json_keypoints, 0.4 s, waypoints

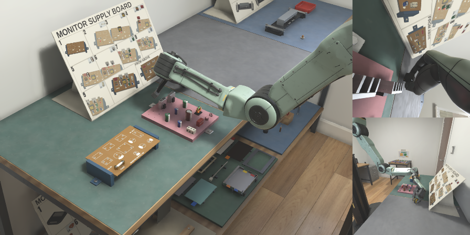R 486 -496 26, -58 -42 -70, 53 -84 6, 9, tips 19 36 148, 21 76 150, 8 54 76, -13 51 67. Camera 479 887 876, 2 -81 -59, -100 -6 6
{"arm": {"points": [555.8, -446.3, 110.3, 478.4, -483.8, 25.3, 494.0, -508.6, 27.1], "thumb": [19.4, 36.2, 148.3], "index": [21.0, 75.7, 150.1], "middle": [8.3, 53.6, 76.0], "ring": [-13.4, 51.3, 67.5]}}

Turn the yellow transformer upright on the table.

{"arm": {"points": [555.4, -447.0, 106.0, 480.6, -488.4, 21.2, 491.2, -505.3, 22.4], "thumb": [20.6, 48.9, 144.9], "index": [22.6, 62.8, 146.5], "middle": [8.3, 52.9, 76.6], "ring": [-13.4, 50.5, 67.9]}}
